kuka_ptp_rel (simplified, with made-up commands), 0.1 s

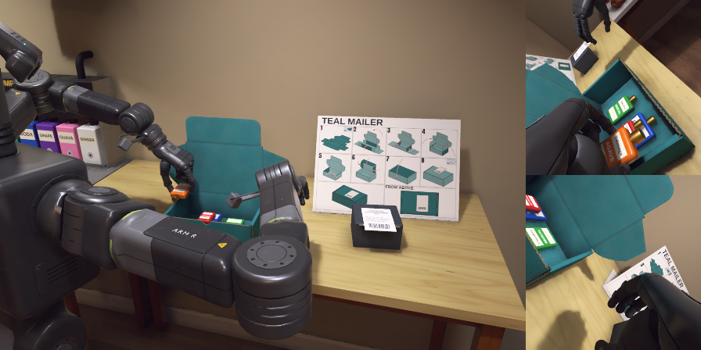R joints 77 95 -73 126 70 -38 3, 445 -371 132, 39 -15 -91, 79 55 26, 46, tips 16 16 125, 21 76 126, 4 77 126, -12 77 122, -27 80 110. L joints 114 27 -107 109 95 -41 8, 428 -33 126, 9 3 -100, -28 96 1, 26, tips 15 -19 124, 15 -74 125, 6 -45 63, -10 -42 56, -22 -42 51. Torso joints 263. Base. Camera -322 -750 608, 78 47 -40, 51 -86 -2

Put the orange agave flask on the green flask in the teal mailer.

R: PTP_REL {A1 -0.03, A2 0.00, A3 -0.03, A4 0.01, A5 -0.07, A6 0.03, A7 0.05}
R: GRIP(45.6)
L: PTP_REL {A1 -0.98, A2 -3.99, A3 0.52, A4 -4.49, A5 1.50, A6 -0.17, A7 -0.90}
L: GRIP(10.2)
